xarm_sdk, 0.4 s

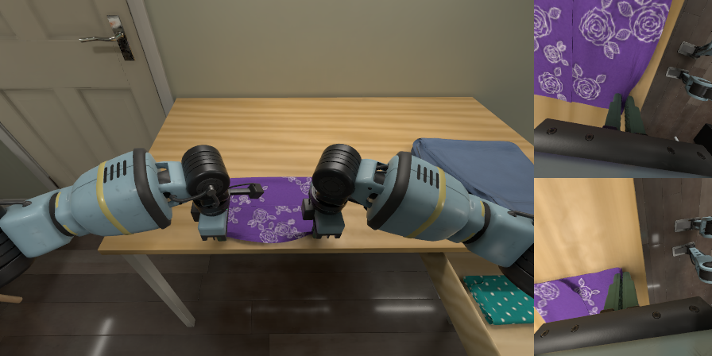R 508 -117 793, 6 0 -100, -100 -3 -6, 2. L 503 105 793, 5 1 -100, -100 -3 -5, 8. Base. Head 0 46. Camera 204 0 1284, 70 0 -72, 0 -100 0
right.set_servo_cartesian([507.7, -116.7, 793.2, -176.6, 0.0, -88.2])
right.set_gripper_position(19)
left.set_servo_cartesian([503.3, 104.7, 793.1, -176.9, 0.3, -88.1])
left.set_gripper_position(62)
base.move(0.0, 0.0, 0.0)
head.move(0.1, 45.7)

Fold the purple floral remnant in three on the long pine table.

right.set_servo_cartesian([510.4, -116.7, 800.2, -179.7, 0.1, -89.2])
right.set_gripper_position(7)
left.set_servo_cartesian([505.8, 104.7, 799.1, -179.4, 0.4, -88.7])
left.set_gripper_position(65)
base.move(0.1, 0.0, 0.0)
